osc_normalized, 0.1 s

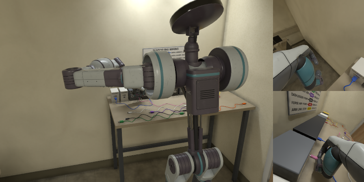R 841 80 42, 19 0 -98, -2 -100 0, 0, tips 23 47 133, 28 66 136, 9 55 79. L 724 382 218, 25 -7 -96, -29 -96 0, 11, tips 24 -36 133, 26 -81 135, 9 -55 92. Base. Camera -950 515 817, 91 -21 -36, -23 -97 -2

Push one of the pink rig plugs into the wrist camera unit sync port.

[0.010, -0.002, 0.001, 0.000, 0.000, 0.000, 1.00, 0.000, 0.000, 0.000, 0.000, 0.000, 0.000, 0.000, 0.000, 0.000, 0.000, 0.000, 0.000, 0.000, 0.000, 0.000, 0.81, 0.000, 0.000, 0.000, 0.000, 0.000, 0.000, 0.000, 0.000, 0.000, 0.000, 0.000, 0.000]
